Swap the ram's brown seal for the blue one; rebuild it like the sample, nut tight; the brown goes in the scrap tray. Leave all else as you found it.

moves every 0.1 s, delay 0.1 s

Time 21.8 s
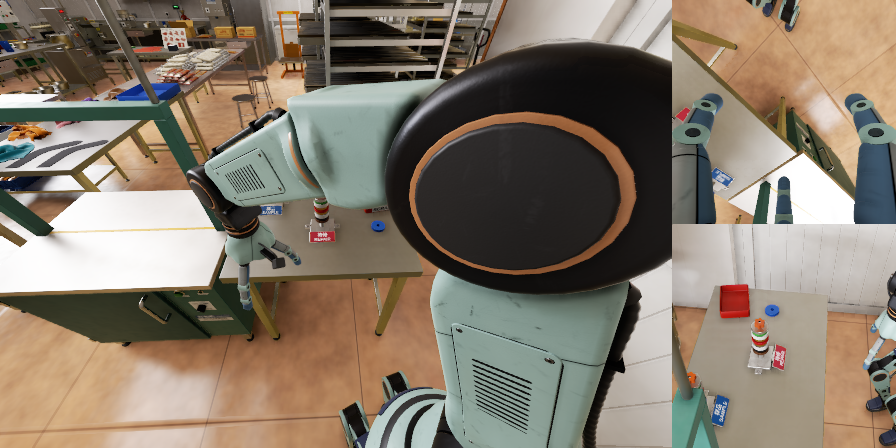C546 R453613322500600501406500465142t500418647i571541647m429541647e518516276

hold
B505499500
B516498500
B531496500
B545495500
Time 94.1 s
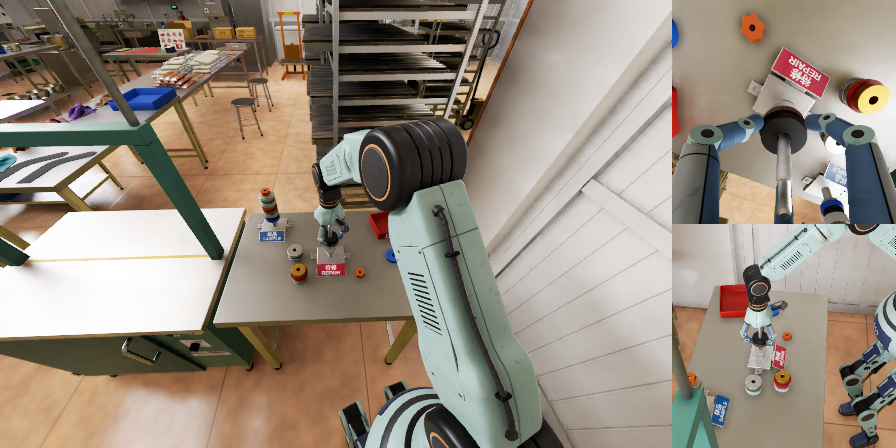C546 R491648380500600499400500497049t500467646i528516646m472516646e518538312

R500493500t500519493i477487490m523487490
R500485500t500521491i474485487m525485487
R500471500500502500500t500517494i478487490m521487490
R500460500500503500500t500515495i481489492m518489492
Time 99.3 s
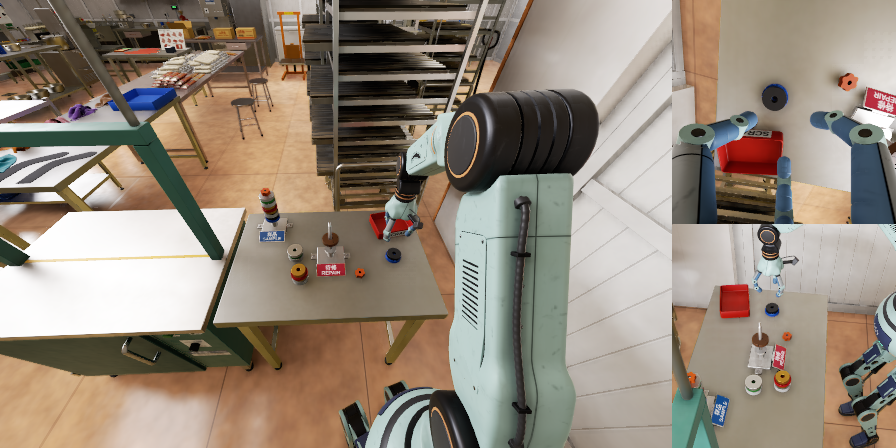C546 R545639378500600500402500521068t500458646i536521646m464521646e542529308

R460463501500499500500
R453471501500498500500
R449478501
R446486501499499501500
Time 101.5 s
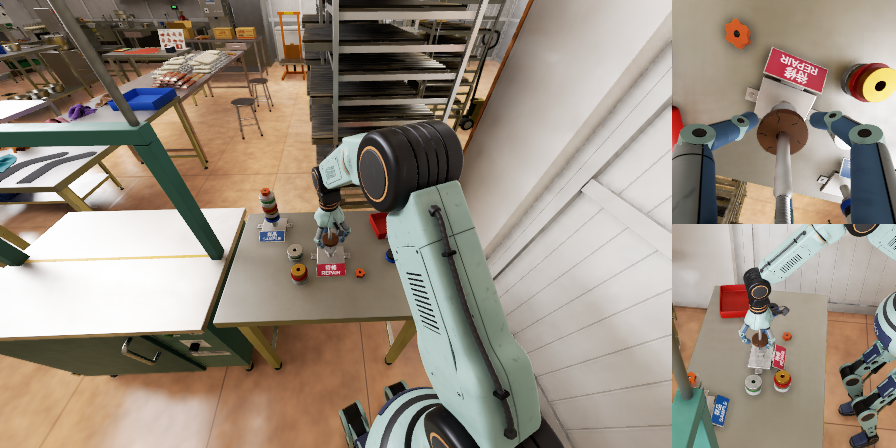C546 R491651380500600500401500515064t500460646i535520646m465520646e517539313

Rt500504500i496498500m504498500
Rt500499500i496497500m504498500
R500499500m504498500
R500496500t500506498i493496498m506496498
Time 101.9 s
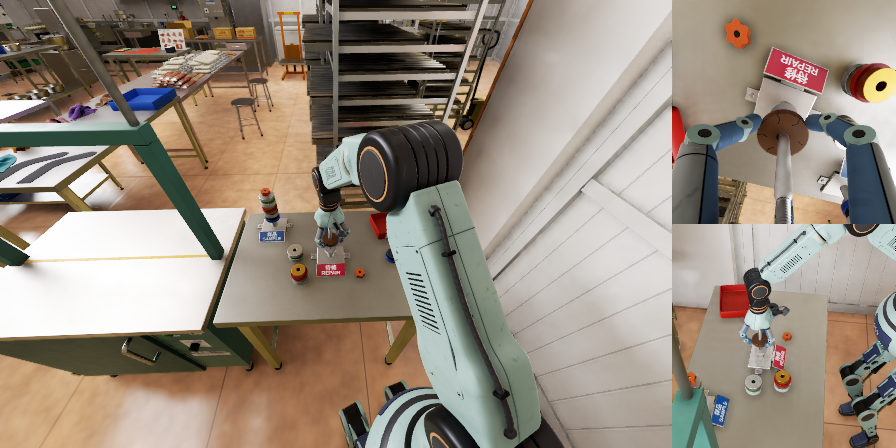C546 R491651380500600500401500515056t500462646i530518646m470518646e517539313

R500492500t500520494i478487491m522487491
R500484500t500531487i465480479m535480480
R500476500t500531487i464479478m536479479
R500471500t500527488i468481481m532481482
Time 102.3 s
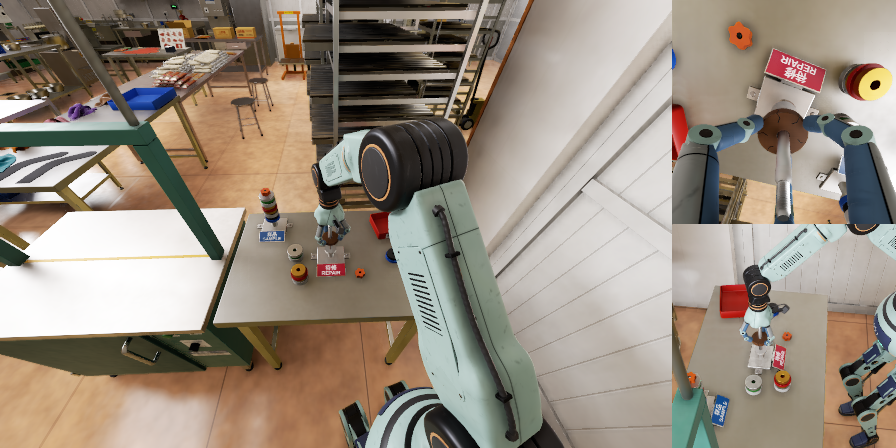C546 R491647379500600500401501515050t500466646i528516646m472517646e518538312

R500467500t500524491i472483485m528483485
R500465500t500520493i479488489m522483489
R500466500t500517494i481490491m518484491
R502474500t500485506i513508505m487507505
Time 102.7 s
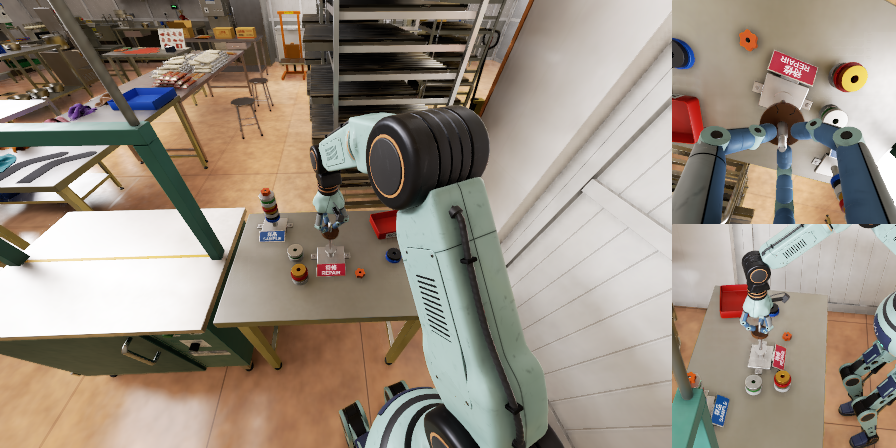C546 R491634380500600500401500515010t500484639i510506638m489506638e520534308

R502476501i521512510m479513510
R504482503m483511507
R504492502i507504502m494504502
Rt500500499
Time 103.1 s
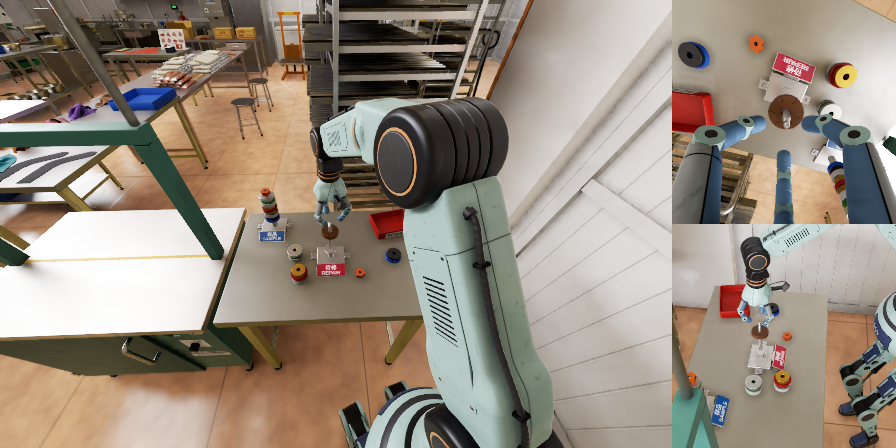C546 R492625380500600500401500515049t500468647i528517647m472516647e521531305

R500500500t500499500
Rt500497500i502501500m498501500
R499503499t500488500i509505500m490506500
R498508499
R498513498t500493500
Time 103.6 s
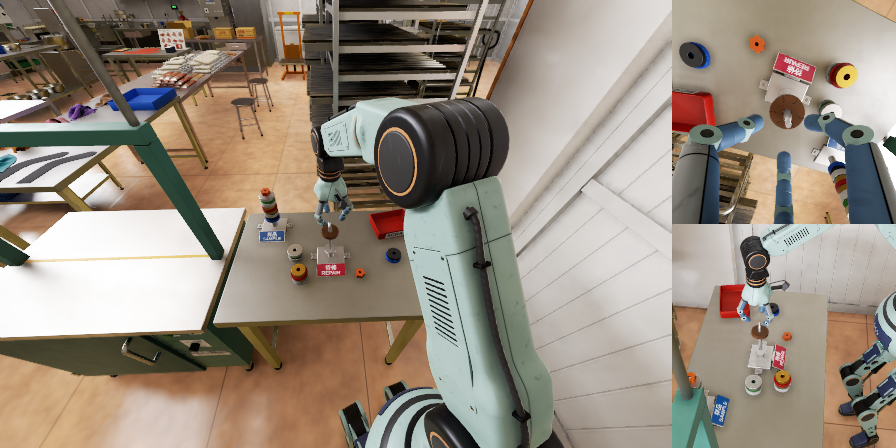C546 R492625380500600500401500515057t500463646i531518647m469518647e521531305

R497517498501500501500
R498518498503500503500
R500518498504500504500
R501518499504500505500
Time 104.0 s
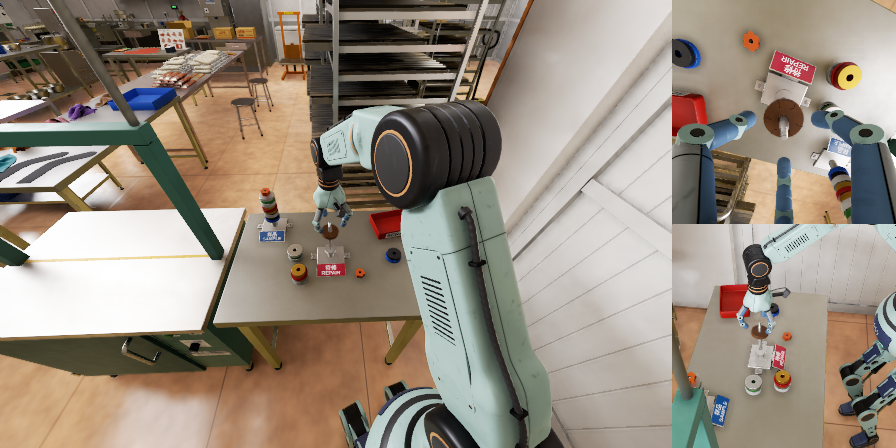C546 R491632380499600502401498514071t500456646i537522647m462522647e521531306

R501518500504500506500
R500516500504500505500
R501512500504500504500
R501507500
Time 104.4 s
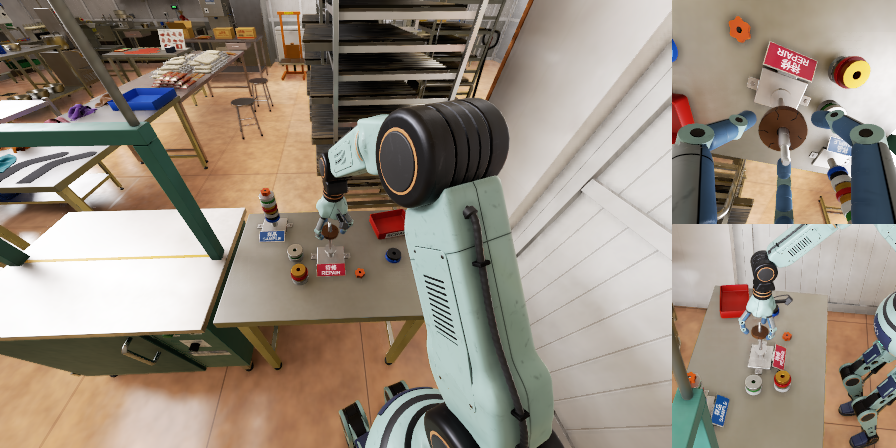C546 R491640379491599508402489514071t500456646i537522647m462522647e522531306

hold
hold
hold
hold
R500500500499500499500t500508500i493496500m507496500
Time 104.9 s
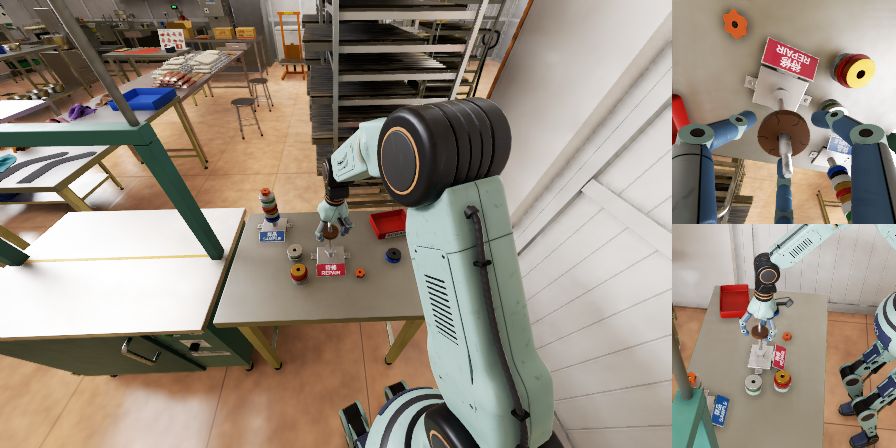C546 R491641380489599510402488514071t500456646i537522647m462522647e522531306

R499500500498500498500t500504499i495497499m505497499
Rt500515496i481489494m520489494
Rt500504500i496498500m504498500
R501500500499500500500t500497501i502501501m498501501
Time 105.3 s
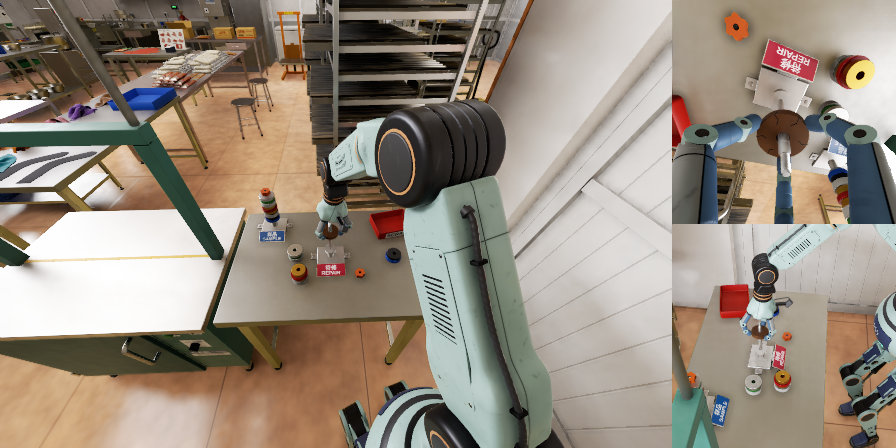C546 R491641380491599508402490514053t500464645i530517645m471517645e522532307

Rt500511498i485491496m514492496
R500501500t500526490i469482484m531482484
R500501500500500499500t500534485i460476474m540477474
R499500501496500495500t500531486i462478476m538478476
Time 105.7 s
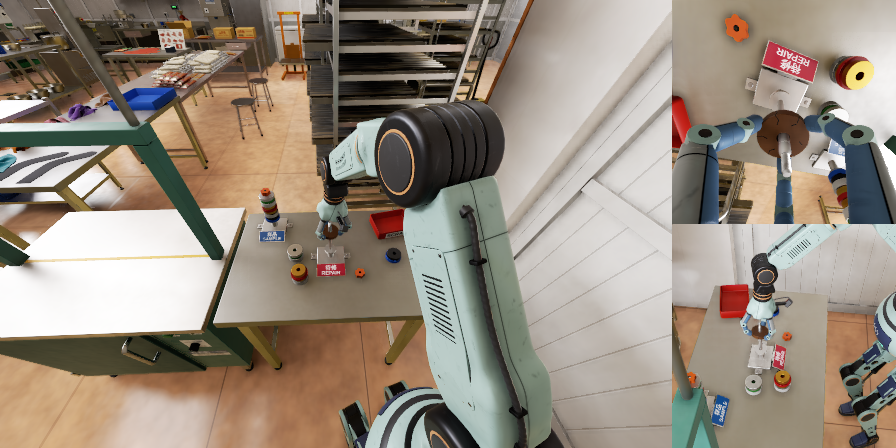C546 R491641379491599507401490514051t500466645i528517646m472516645e522532307

R498500501493500491500t500528488i464479479m536479479
R499497501495500493500t500526489i466480481m534480481
R500494500t500525490i467481482m532481482
R500490500i468482483m531482483
